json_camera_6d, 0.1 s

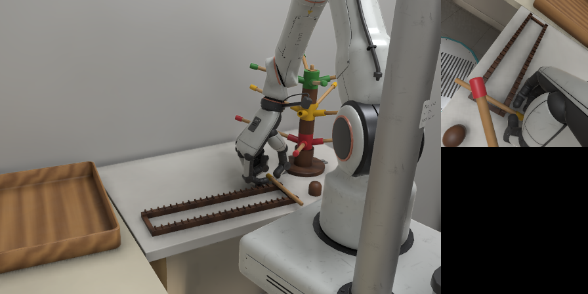R 139 91 1299, 34 83 44, -86 47 -22, 5, tips 24 48 155, 25 86 156, 9 61 105, -14 57 93, -30 55 84. Base. Camera 617, 2 -92 -40
{"arm": {"position": [0.139, 0.091, 1.299], "rotation": [0.384, 0.299, -0.874, -0.857, 0.466, -0.218], "gripper": 0.005, "thumb": [0.024, 0.048, 0.155], "index": [0.025, 0.086, 0.156], "middle": [0.009, 0.061, 0.105], "ring": [-0.014, 0.057, 0.093], "little": [-0.030, 0.055, 0.084]}, "base": [0.000, 0.000, 0.000]}

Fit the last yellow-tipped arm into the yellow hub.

{"arm": {"position": [0.139, 0.091, 1.299], "rotation": [0.385, 0.299, -0.873, -0.857, 0.467, -0.218], "gripper": 0.000, "thumb": [0.024, 0.053, 0.155], "index": [0.025, 0.081, 0.156], "middle": [0.009, 0.061, 0.105], "ring": [-0.014, 0.057, 0.093], "little": [-0.030, 0.055, 0.084]}, "base": [0.000, 0.000, 0.000]}
